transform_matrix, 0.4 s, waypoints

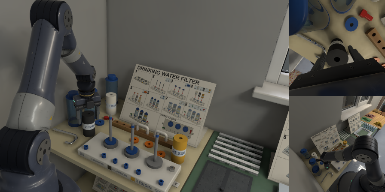R 477 164 81, 0 0 -100, 87 -50 0, 74. Base. Camera -217 -490 686, 79 42 -45, 50 -87 6
matrix: 0.497 0.868 -0.003 0.477 0.868 -0.497 -0.003 0.164 -0.004 -0.001 -1.000 0.081; gripper: 0.074
base: 0.000 0.000 0.000

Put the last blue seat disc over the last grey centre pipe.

matrix: 0.527 0.850 -0.006 0.482 0.850 -0.527 -0.008 0.161 -0.009 -0.001 -1.000 0.136
